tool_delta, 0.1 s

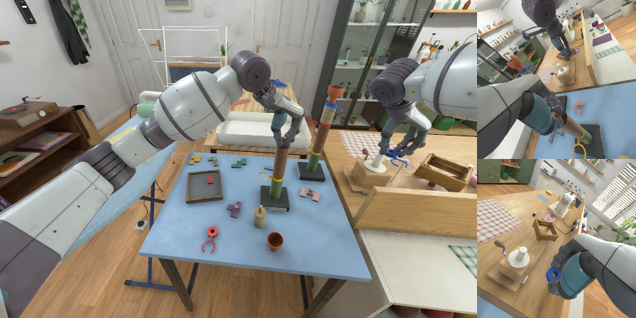R 514 360 516, 0 100 -1, 100 0 -5, 30, tips 22 32 153, 34 83 155, 9 81 154. L 151 331 530, 3 100 2, -93 4 -38, 2, tips 22 -42 153, 33 -65 155, 9 -64 153. Head 18 38. Camera 1390, 0 61 79, 100 0 0

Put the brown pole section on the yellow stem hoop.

R501501501500500500485t501512498i499493498m500497499 L499500518499500500498t500490497i499503498m500503499
